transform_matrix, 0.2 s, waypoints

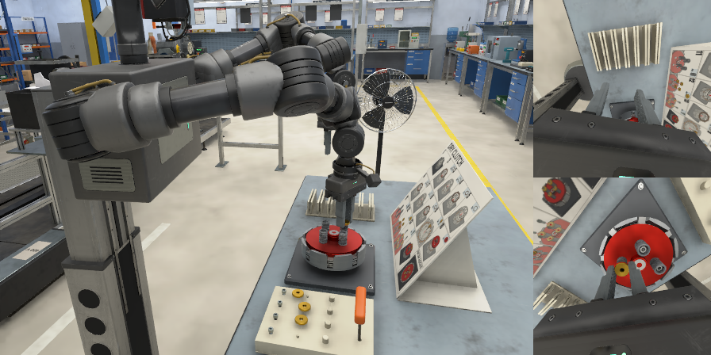R 541 19 125, 0 0 -100, -58 -81 0, 23. L 520 277 222, 0 0 -100, 90 -43 0, 46. Base. Camera 493 -869 575, -15 92 -36, 99 15 -2
right matrix: 0.812 -0.583 -0.001 0.541 -0.583 -0.812 0.000 0.019 0.000 0.001 -1.000 0.125; gripper: 0.023
left matrix: 0.430 0.903 0.000 0.520 0.903 -0.430 0.001 0.277 0.000 -0.001 -1.000 0.222; gripper: 0.046
base: 0.000 0.000 0.000

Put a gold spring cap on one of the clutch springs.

right matrix: 0.812 -0.583 -0.001 0.541 -0.583 -0.812 0.000 0.019 0.000 0.000 -1.000 0.124; gripper: 0.033
